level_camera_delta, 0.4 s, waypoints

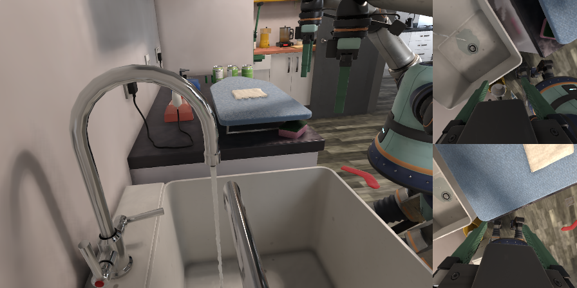R 285 158 865, 0 100 0, 41 0 91, 80. L 272 179 574, 0 100 0, 41 0 91, 74. Camera 1262, -2 43 90, 100 6 0

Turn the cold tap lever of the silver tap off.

R500500500 L441512481501485525476
